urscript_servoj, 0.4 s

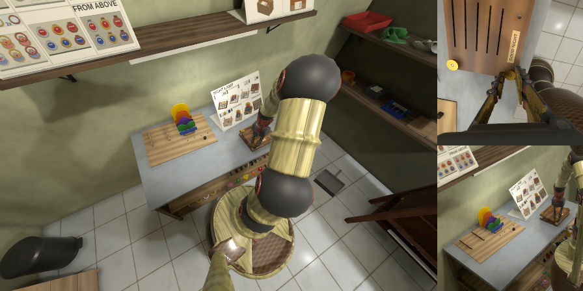R joints 42 4 39 105 0 32 -145, 372 -303 81, 0 0 -100, -97 -23 0, 24. Torso joints 196. Base. Camera 35 154 874, 47 -26 -85, -49 -87 0
servoj([0.7269, 0.0673, 0.6730, 1.8366, 0.0033, 0.5595, -2.5377])
rq_move(209)
set_torso([0.196])
set_base([0.000, 0.000, 0.0000])

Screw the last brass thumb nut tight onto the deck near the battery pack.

servoj([0.7264, 0.0691, 0.6715, 1.8348, 0.0018, 0.5624, -1.8734])
rq_move(254)
set_base([0.000, 0.000, 0.0001])
